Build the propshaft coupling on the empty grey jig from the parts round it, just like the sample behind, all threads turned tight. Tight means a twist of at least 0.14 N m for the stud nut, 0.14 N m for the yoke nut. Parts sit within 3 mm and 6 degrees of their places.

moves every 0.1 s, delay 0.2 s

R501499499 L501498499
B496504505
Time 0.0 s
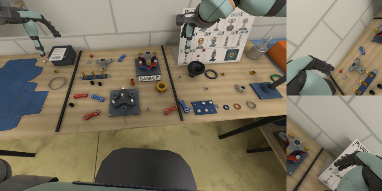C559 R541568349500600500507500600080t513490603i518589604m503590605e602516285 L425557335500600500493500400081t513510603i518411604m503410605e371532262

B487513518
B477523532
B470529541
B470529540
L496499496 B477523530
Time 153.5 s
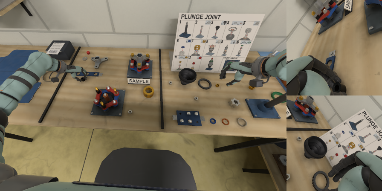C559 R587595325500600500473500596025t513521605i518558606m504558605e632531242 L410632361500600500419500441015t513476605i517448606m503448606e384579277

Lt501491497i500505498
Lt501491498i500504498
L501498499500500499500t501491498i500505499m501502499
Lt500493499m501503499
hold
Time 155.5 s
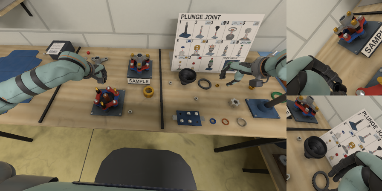C559 R587595325500600500473500596025t513521605i518558606m504558605e631531243 L457606336500600500492499400013t513475605i518449606m503450606e387572285

L514501480500490500500
L505502488500495499500
L500500496
hold
hold
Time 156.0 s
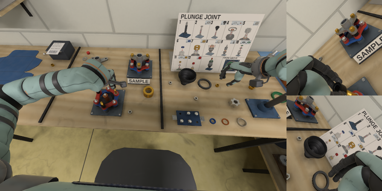C559 R587595325500600500473500596025t513521605i518558606m504558605e631531242 L466605329501600500510500401013t513475605i518449606m503450606e395573292

hold
hold
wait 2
L498500498
hold
hold
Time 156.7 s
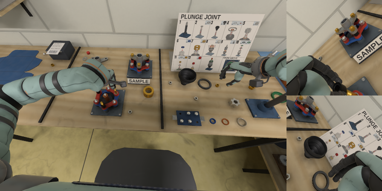C559 R587595325500600500473500596025t513521605i518558606m504558605e631531242 L466606328501600500510500401013t513475605i518449606m503450606e394573292

hold
L500501500
L500504501500500499500
L499508500
L499510499
L499511499
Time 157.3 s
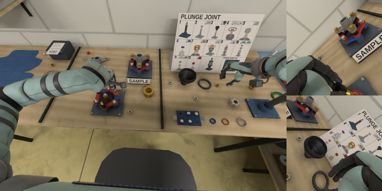C559 R587595325500600500473500596025t513521605i518558606m504558605e631531242 L465608329501600500510500401013t513475605i518449606m503450606e394575291

L499512499
L500513499501500499500
L500512499
L499511499t502490497i499507497m500503499
L499510499
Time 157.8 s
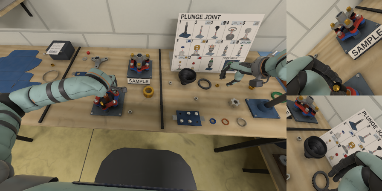C559 R587595325500600500473500596025t513521605i518558606m504558605e631531242 L466615329502600500510500401013t513475605i518449606m503450606e394580288

hold
L500500499
hold
hold
hold
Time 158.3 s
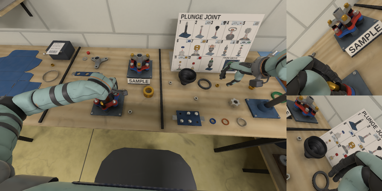C559 R587595325500600500473500596025t513521605i518558606m504558605e631531242 L466619329502600501510500401013t514475604i518449605m503450606e394581287

hold
L499498499t500495499i500504499m500501500
Lt499500500i500501500m500501500
Lt500501500i500499500m500499500
Lt500502500i500498500m500498500
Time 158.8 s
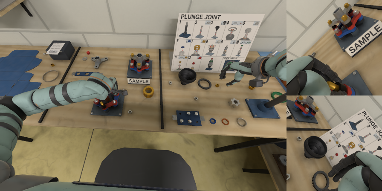C559 R587595325500600500473500596025t513521605i518558606m504558605e631531242 L465618329502600501510500401014t513476605i518449606m503449606e394581287

Lt500502500i500497500m500497500
Lt500502500i500497500m500497500
Lt500505500i500493500m500492500
Lt500503500
hold
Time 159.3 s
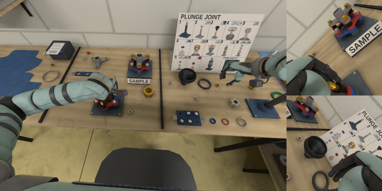C559 R587595325500600500473500596025t513521605i518558606m504558605e631531243 L465618329502600501510500401022t513479605i518444606m503445606e394581287

Li500499500m500499500
Lm500500499
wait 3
L500489499
L500478499
L499470499
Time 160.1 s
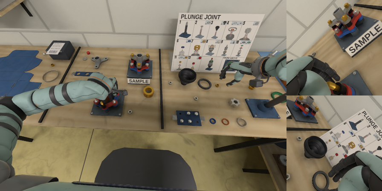C559 R587595325500600500473500596025t513521605i518558606m504558605e631531242 L466617329502600501510500401028t513481605i518440606m503440605e394580288

L499466499
L500471499
L499480499
L499489499
hold
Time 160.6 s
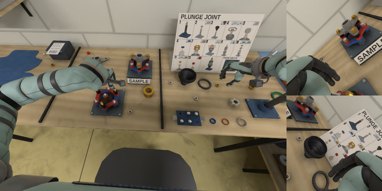C559 R587595325500600500473500596025t513521605i518558606m504558605e631531242 L465602329502600501510500401028t513481605i518440606m503440605e394572292

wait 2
Li500498500m500501500
Lt500507501i499491501m500507497
Lt499517501i497481501m501520481
Lt500525499i496475498m502521468
Lt500523498i496479497m502514466
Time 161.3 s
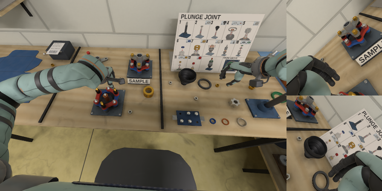C559 R587595325500600500473500596025t513521605i518558606m504558605e631531242 L465602329502600501510500401032t513484605i517435606m503444603e394571292

Lm501505478
Lm500502490
Lm500501495
Lm500500496
L500499499500501500500t500494501i500503501
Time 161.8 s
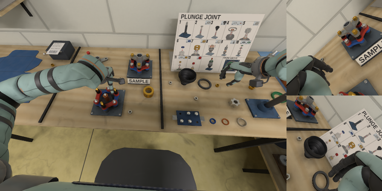C559 R587595325500600500473500596025t513521605i518558606m504558605e631531242 L465602329502600501510500401060t513510603i513411604m505464566e394571292

L503503496500505500500t500488501i500508502
L507507492500511501500t500485501i500512502
L512512489500518501500t500488500i500514501
L517517487500524500500t500489500i500511500
L519520484500529500500t500487500i500510500
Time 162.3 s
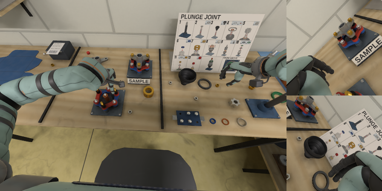C559 R587595325500600500473500596025t513521605i518558606m504558605e631531242 L468604327501600500498500400043t513498605i513420606m505463562e394575290

L520522481501532500500t500487500i500510500
L520523478501532500500t500495500i500511500
L519523475500531500500t500498500i500504500
L515522472500529500500t500498500i500506500
L511520472500524500500t500499499i500504499
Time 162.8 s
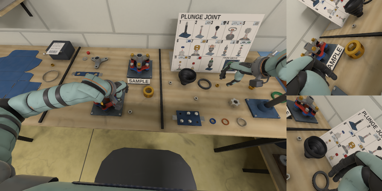C559 R587595325500600500473500596025t513521605i518558606m504558605e631531243 L479617317500600500445500416020t513483605i513437606m505463562e393584284

L506517480499515500500t500494499i500509498m500500498
L502514490499507500500t500499500i500502500m500499500
L499508497t500496500i500504500m500500499
Lt500501501i500497501m500500501
hold
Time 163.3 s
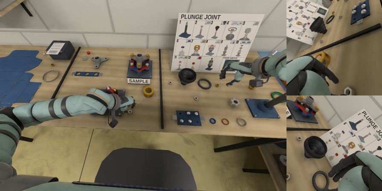C559 R587595325500600500473500596025t513521605i518558606m504558605e631531243 L483627307500600500422500437014t513480604i513443605m505463562e392587280

Lt500501500
L500499499
L500504499500504500500
L500510499501508500500
L500512499501506499500
L500511499500503499500
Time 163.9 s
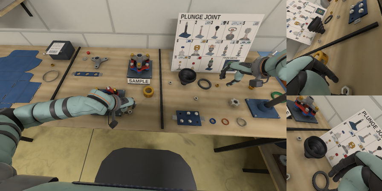C559 R587595325500600500473500596025t513521605i518558606m504558605e631531243 L483629307500600500420500440015t513480604i513441606m505463562e391587279

L500506499
hold
hold
hold
hold
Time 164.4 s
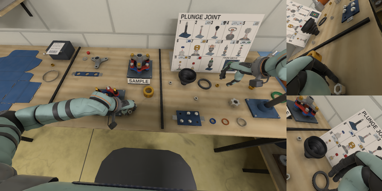C559 R587595325500600500473500596025t513521605i518558606m504558605e631531243 L483633307500600500417500444015t513480604i513441606m505463562e391589278

hold
L500498500
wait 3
Lt500495500i500506500
hold
Lt500495500i500506500
Lt500496500i500506500
Lt500496500i500506500
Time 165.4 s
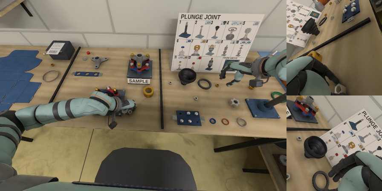C559 R587595325500600500473500596025t513521605i518558606m504558605e631531243 L483633308500600500417500444009t513476604i513445606m505463562e391589278

Lt499500500i500504500
Lt500496499i500505498m500500499
Lt501493498i501507497m500500497
Lt501492498
Lt501490498i501508498m500500497
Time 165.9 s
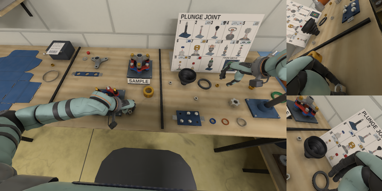C559 R587595325500600500473500596025t513521605i518558606m504558605e631531243 L483633308500600500417500444007t513476605i513449606m505463562e391589278

Lm500500497
Lt500492498
Lm500500497
L499493500
L498482500
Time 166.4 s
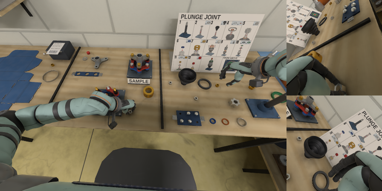C559 R587595325500600500473500596025t513521605i518558606m504558605e631531243 L483633308500600500417500444005t513474605i513449606m505463557e391589278

L491469504t501492498m500500498
L480459511500499500500
L469459515
L461465514500498500500
L466478510
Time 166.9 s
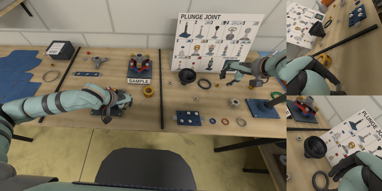C559 R587595325500600500473500596025t513521605i518558606m504558605e631531243 L477618311500600500418501443006t513474605i513449606m505463555e384574281

L479495506
L490504503
hold
L499500500
hold
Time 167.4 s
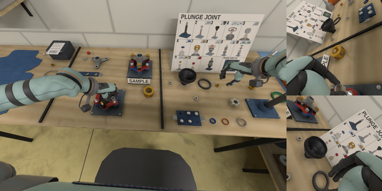C559 R587595325500600500473500596025t513521605i518558606m504558605e632531243 L465613316501600500419501442006t513474605i513449606m505463554e377565275

hold
L500501499
L500503499
L500506499
L500508499
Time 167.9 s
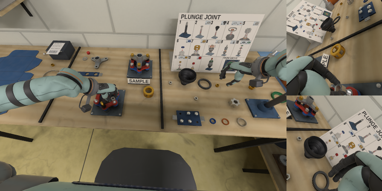C559 R587595325500600500473500596025t513521605i518558606m504558605e631531243 L465614316500600500419500442006t513474605i513449606m505463554e377566275

L499507499
L499506498
hold
L500500499
hold
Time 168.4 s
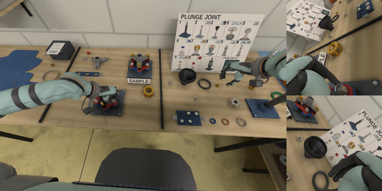C559 R587595325500600500473500596025t513521605i518558606m504558605e631531243 L465618316500600500419500442006t513474605i513449606m505463554e378569274

hold
L499500500t500496499i500504499
L499501500t500501500i500501500
L499501499500499501500i500499500
L498501500t500502500i500498500
L494500507t500502500i500498500
L489499511t500503500i500497500
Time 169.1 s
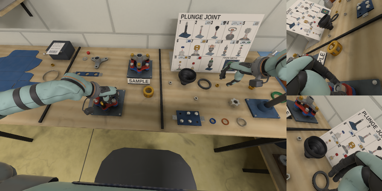C559 R587595325500600500473500596025t513521605i518558606m504558605e631531243 L465618316500600500419500441008t513476605i513448606m505463554e378569274

L491499500t500503500i500495499m500501502
L497499486t500501500i500496499m500500504
L507498480m500500503
L515498482i500501500m500500502
L517499492m500500502e510515509
